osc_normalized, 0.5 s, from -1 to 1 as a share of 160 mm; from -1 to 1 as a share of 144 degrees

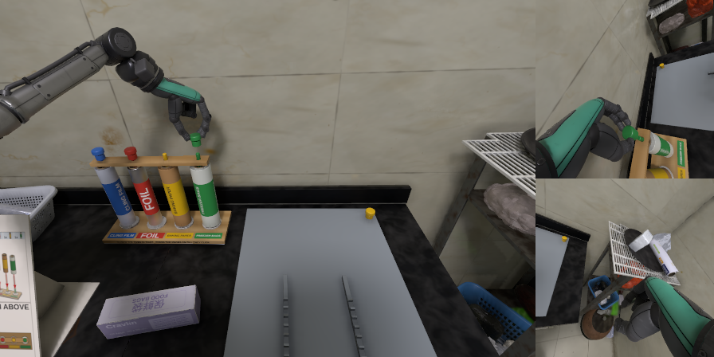R 395 -301 1132, 0 0 -100, 99 -14 0, 11, tips 14 28 124, 15 65 125, 7 44 74, -10 41 66, -22 39 60. L 559 451 1104, 1 0 -100, -88 48 -1, 19, tips 15 -31 124, 24 -65 125, 6 -64 125, -10 -42 56, -22 -42 51. Base. Head 25 30. Camera 118 39 1359, 74 37 -56, 43 -90 -3

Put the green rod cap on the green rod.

[0.000, 0.000, 0.000, 0.000, 0.000, 0.000, 0.76, 0.000, 0.000, 0.000, 0.000, 0.000, 0.000, 0.000, 0.000, 0.000, 0.000, 0.000, 0.000, 0.000, 0.000, 0.000, 0.002, 0.006, -0.070, 0.000, 0.000, 0.000, 0.92, 0.000, 0.000, 0.000, 0.000, 0.000, 0.000, 0.000, 0.000, 0.000, 0.000, 0.000, 0.000, 0.000, 0.000, 0.000, 0.000, 0.000, 0.000, 0.000, 0.000]
